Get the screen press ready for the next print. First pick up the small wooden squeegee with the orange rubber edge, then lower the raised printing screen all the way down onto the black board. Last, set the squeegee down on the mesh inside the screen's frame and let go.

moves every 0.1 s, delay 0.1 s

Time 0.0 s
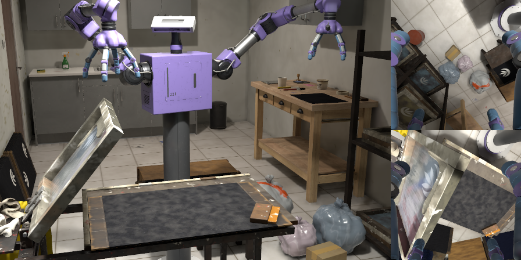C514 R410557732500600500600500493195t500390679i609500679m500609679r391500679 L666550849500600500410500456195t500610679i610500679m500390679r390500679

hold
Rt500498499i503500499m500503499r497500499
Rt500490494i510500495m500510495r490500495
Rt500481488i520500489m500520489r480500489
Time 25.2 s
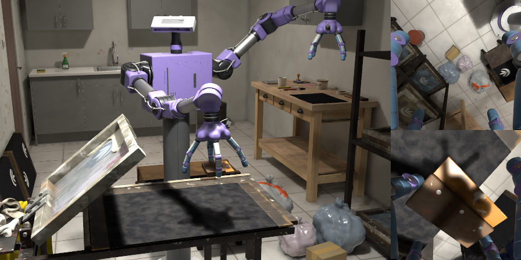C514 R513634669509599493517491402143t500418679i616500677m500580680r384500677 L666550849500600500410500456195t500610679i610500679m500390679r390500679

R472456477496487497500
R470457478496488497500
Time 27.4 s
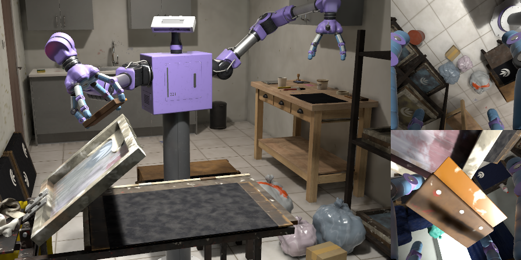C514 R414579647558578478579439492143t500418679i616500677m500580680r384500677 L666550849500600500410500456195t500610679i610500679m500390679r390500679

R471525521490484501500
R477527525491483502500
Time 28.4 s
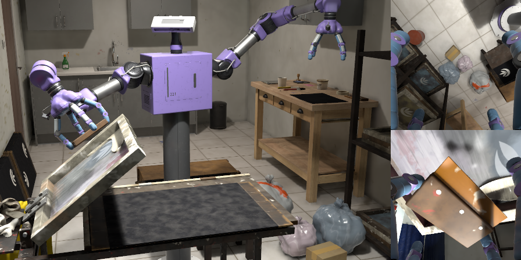C514 R397606675558581493569456557143t500418679i616500677m500580680r384500677 L666550849500600500410500456195t500610679i610500679m500390679r390500679

R503522521497483506500
R505519515497485505500
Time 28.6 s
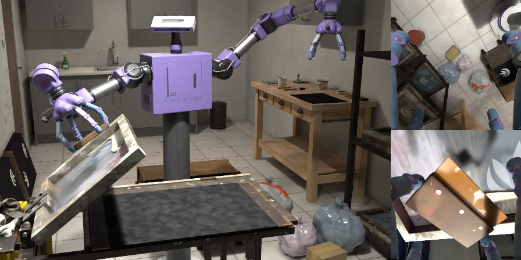C514 R397611681555584498563460567143t500418679i616500677m500580680r384500677 L666550849500600500410500456195t500610679i610500679m500390679r390500679

R505515510498488503500
R503509505
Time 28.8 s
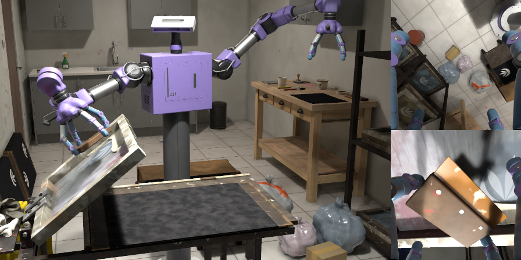C514 R398615684552585501557464574143t500418679i616500677m500580680r384500677 L666550849500600500410500456195t500610679i610500679m500390679r390500679

R501503502500498501500
hold
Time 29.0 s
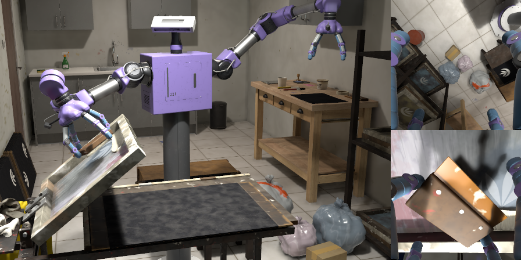C514 R398617684551586503554465576143t500418679i616500677m500580680r384500677 L666550849500600500410500456195t500610679i610500679m500390679r390500679

R500499500
hold
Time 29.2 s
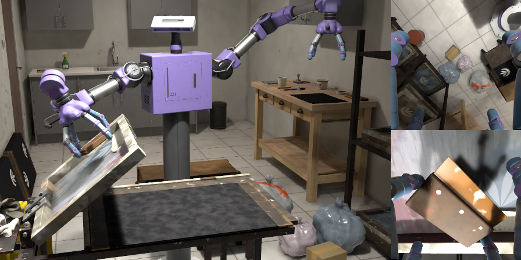C514 R398616685551586503554465576143t500418679i616500677m500580680r384500677 L666550849500600500410500456195t500610679i610500679m500390679r390500679

R505505500500498500500
R514514499499494501500
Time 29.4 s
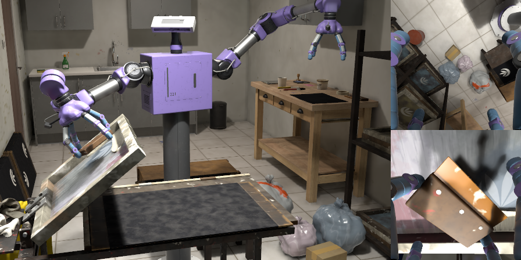C514 R398617685551586503554465577143t500418679i616500677m500580680r384500677 L666550849500600500410500456195t500610679i610500679m500390679r390500679

R520519497496489502500
R521516494494486502500
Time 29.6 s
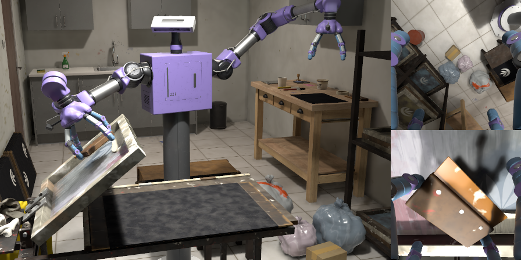C514 R402620684550587505550467580143t500418679i616500677m500580680r384500677 L666550849500600500410500456195t500610679i610500679m500390679r390500679

R517511493493486502500
R511509492493488502500
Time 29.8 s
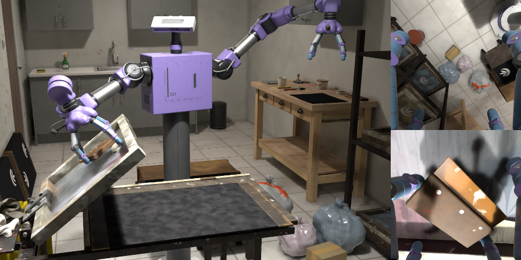C514 R406623683548587506541471586143t500418679i616500677m500580680r384500677 L666550849500600500410500456195t500610679i610500679m500390679r390500679

R511514493493490503500
R518525496495490504500
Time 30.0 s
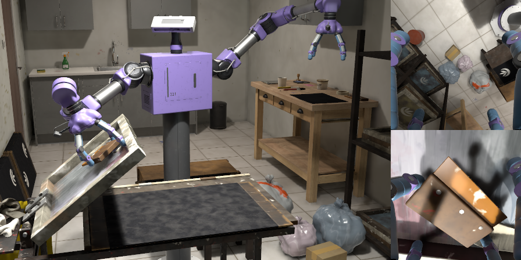C514 R408626681546589505534476591143t500418679i616500677m500580680r386499677 L666550849500600500410500456195t500610679i610500679m500390679r390500679

R525535498496490505500i499500500m499456493
R529542498495490507500
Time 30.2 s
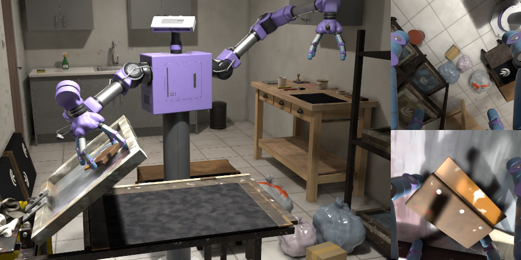C514 R412632680543590506529480594143t500418679i616500677m500580680r387498678 L666550849500600500410500456195t500610679i610500679m500390679r390500679

R529544498495490509500 L500500500
R528545498496490509500
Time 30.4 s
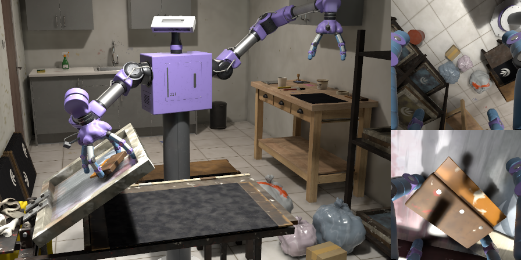C514 R417641680538592506523485596143t500418679i615500677m500580680r390497679 L666550849500600500410500456195t500610679i610500679m500390679r390500679

R525545499496490510500
R520545499497492511500
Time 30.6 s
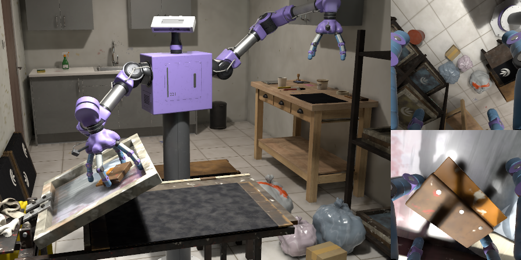C514 R422651679531595506517488598143t500418679i615500677m500580680r393496680 L666550848500600500410500456195t500610679i610500679m500390679r390500679

R517543500497494512500
R514542501497495512500
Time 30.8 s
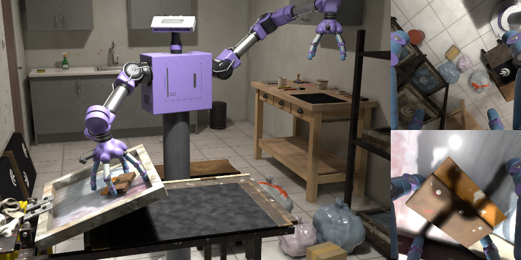C514 R425661679522597506514491599143t500418680i615500677m500580680r394496680 L666550849500600500410500456195t500610679i610500679m500390679r390500679

R512539501497496511500
R509535502497497510500
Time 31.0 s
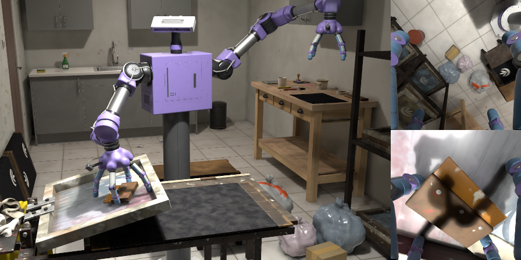C514 R427669679514599504512494599143t500417680i615500677m499580680r394495681 L666550849500600500410500456195t500610679i610500679m500390679r390500679

R507529502497498509500
R505522502498498507500
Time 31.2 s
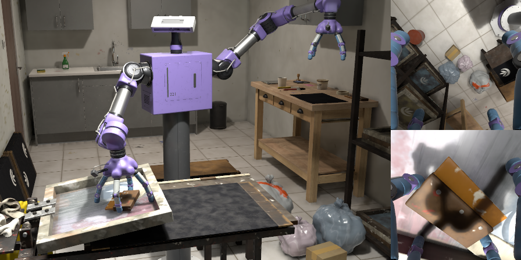C514 R428677679506600503512496599143t500417680i615500677m499580680r395495681 L666550849500600500410500456195t500610679i610500679m500390679r390500679

R504516501499499504500
R504511501499499503500
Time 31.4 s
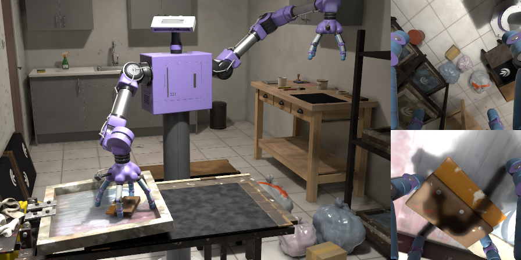C514 R428681679501600502511498599143t500417680i615500677m499580680r395496681 L666550849500600500410500456195t500610679i610500679m500390679r390500679

R503508500498498503500
R501505500498498502500
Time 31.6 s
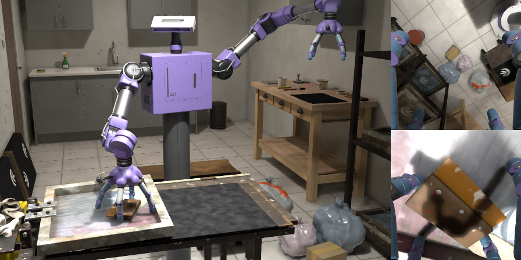C514 R428684679498600502512499599143t500417680i615500677m499580680r396496681 L666550849500600500410500456195t500610679i610500679m500390679r390500679

R497501499498498501500
R492497498
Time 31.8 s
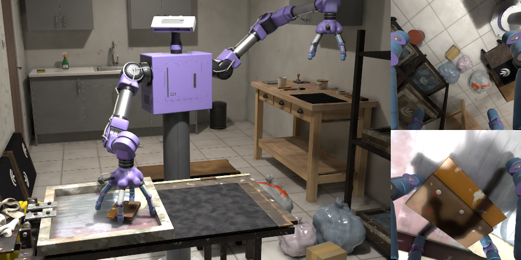C514 R428685679495600500511500599143t500417680i615500677m499580680r394497681 L666550849500600500410500456195t500610679i610500679m500390679r390500679

R486495496499499500500
R481494495
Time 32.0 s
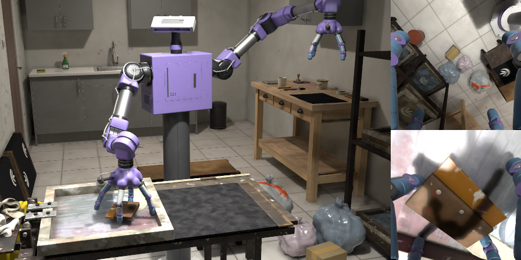C514 R426684678495600500510501600143t500417680i615500677m499580680r388499678 L666550849500600500410500456195t500610679i610500679m500390679r390500679

R482496496
hold
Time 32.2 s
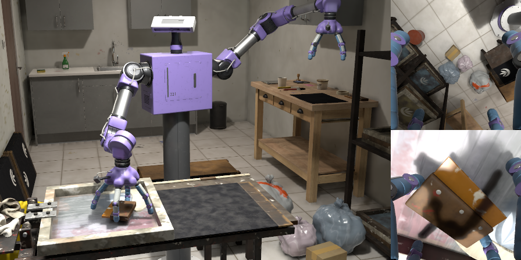C514 R422683677495600499509501600143t500417680i615500677m499580680r385500677 L666550849500600500410500456195t500610679i610500679m500390679r390500679

Rm501456492 L500500501
R500499500
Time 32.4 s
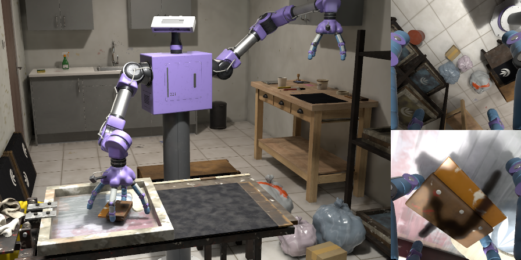C514 R421683677495600499509501600143t500418680i615500677m499580680r385500677 L666550849500600500410500456195t500610679i610500679m500390679r390500679

hold
hold
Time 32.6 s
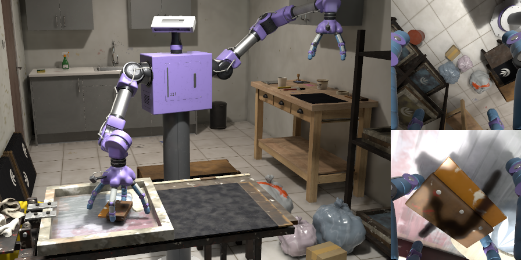C514 R421683677495600499509501600143t500418680i615500677m500580680r385500677 L666550849500600500410500456195t500610679i610500679m500390679r390500679

hold
R493488495
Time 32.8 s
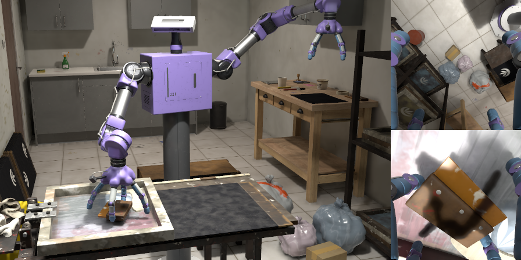C514 R421683677495600499509501600143t500418680i615500677m500580680r385500677 L666550849500600500410500456195t500610679i610500679m500390679r390500679

R485481491500501500500
R484497495
